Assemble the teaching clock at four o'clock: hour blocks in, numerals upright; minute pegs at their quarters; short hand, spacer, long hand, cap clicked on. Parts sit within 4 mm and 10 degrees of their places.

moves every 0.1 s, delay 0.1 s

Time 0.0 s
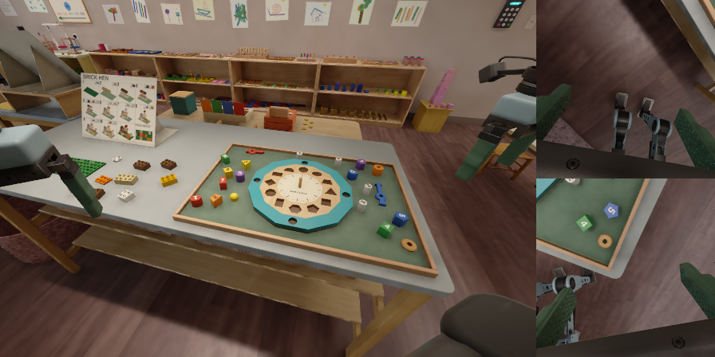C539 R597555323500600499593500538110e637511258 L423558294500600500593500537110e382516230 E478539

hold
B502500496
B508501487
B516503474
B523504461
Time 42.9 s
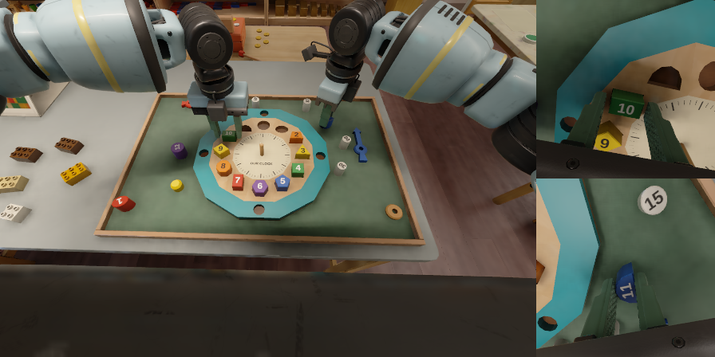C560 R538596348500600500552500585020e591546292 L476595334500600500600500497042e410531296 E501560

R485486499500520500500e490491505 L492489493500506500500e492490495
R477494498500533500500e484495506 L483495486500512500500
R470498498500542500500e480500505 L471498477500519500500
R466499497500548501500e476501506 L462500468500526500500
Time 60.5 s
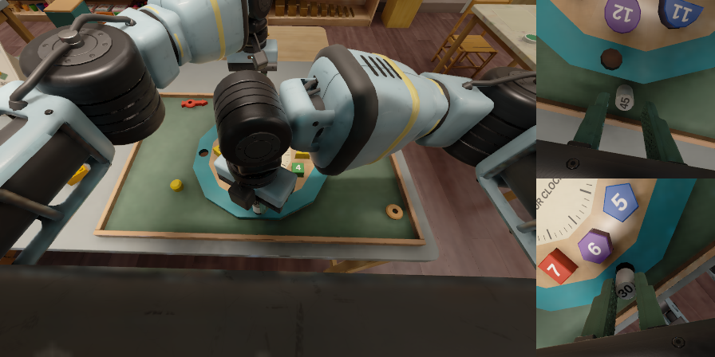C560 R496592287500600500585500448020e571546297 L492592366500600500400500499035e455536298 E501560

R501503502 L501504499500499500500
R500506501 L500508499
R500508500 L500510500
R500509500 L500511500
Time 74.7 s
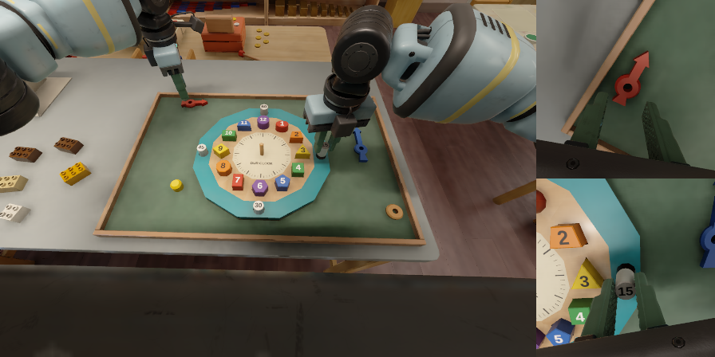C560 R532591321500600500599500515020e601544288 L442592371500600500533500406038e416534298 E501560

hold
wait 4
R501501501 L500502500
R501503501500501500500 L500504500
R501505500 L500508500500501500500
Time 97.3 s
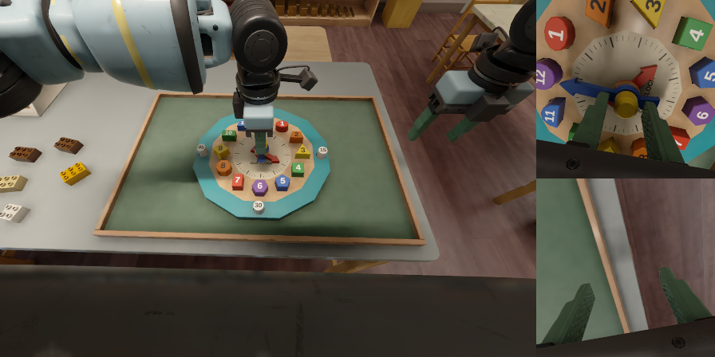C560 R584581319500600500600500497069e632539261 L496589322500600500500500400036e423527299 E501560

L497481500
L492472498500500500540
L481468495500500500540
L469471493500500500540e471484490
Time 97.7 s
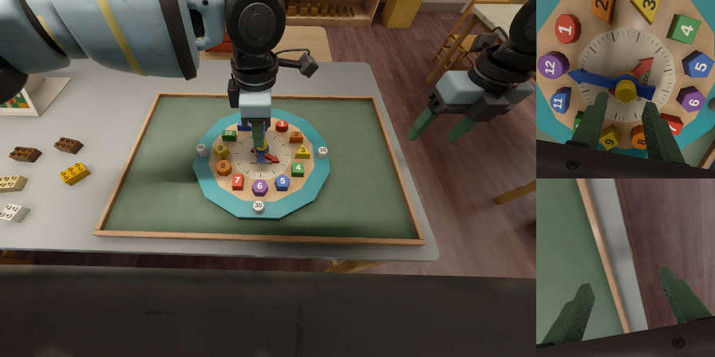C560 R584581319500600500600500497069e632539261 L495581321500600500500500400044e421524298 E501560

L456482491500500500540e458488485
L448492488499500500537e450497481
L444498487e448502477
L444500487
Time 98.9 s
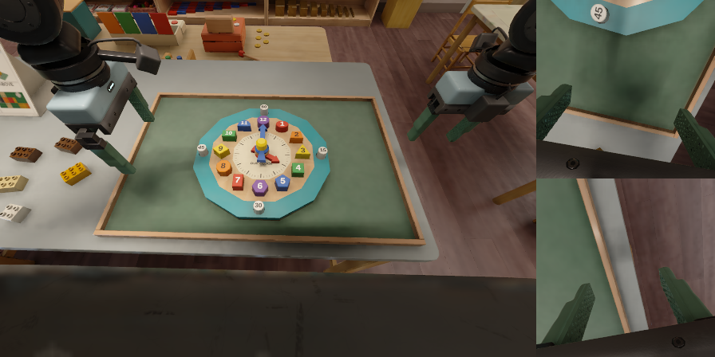C560 R584581319500600500600500497069e632539261 L441573309500600500501500400110e374523271 E501560

hold
hold
hold
hold
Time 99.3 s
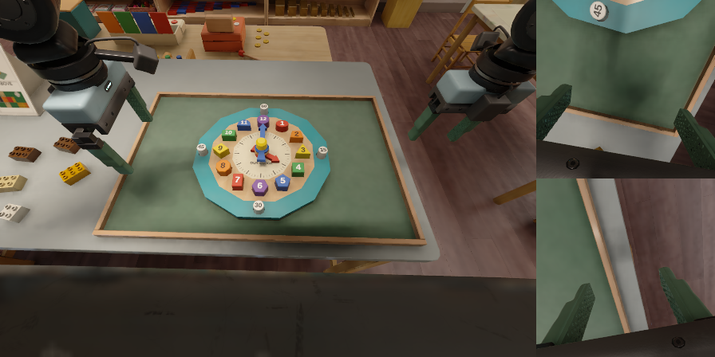C560 R584580319500600500600500497069e632539261 L441573309500600500501500400110e374523271 E501560

hold
hold
hold
hold
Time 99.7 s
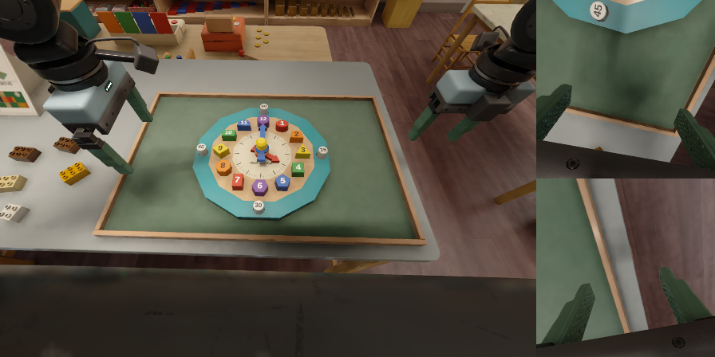C560 R584580319500600500600500497069e632539261 L441573309500600500501500400110e374523271 E501560

hold
hold
hold
hold
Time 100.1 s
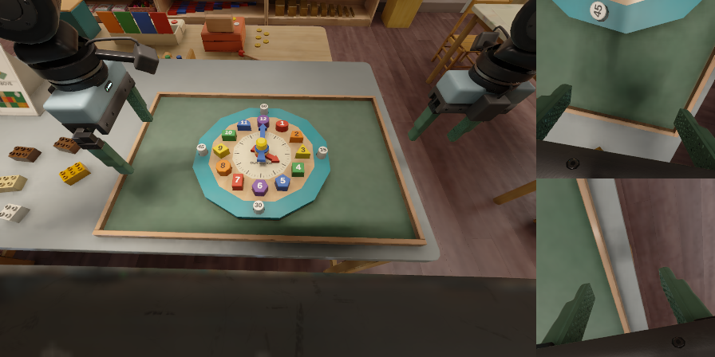C560 R584580319500600500600500497069e632539261 L441573309500600500501500400110e374523271 E501560

hold
hold
hold
hold
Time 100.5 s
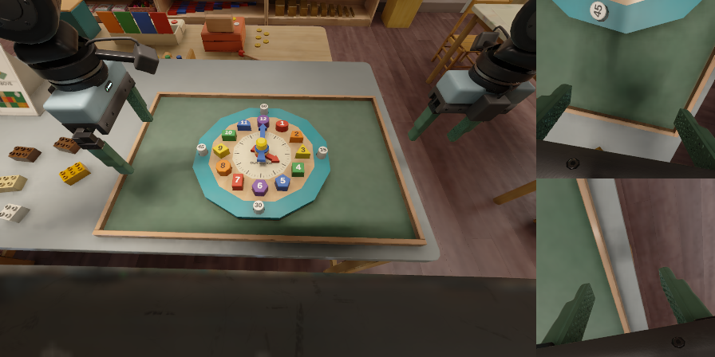C560 R584580319500600500600500497069e632539261 L441573309500600500501500400110e374523271 E501560

done
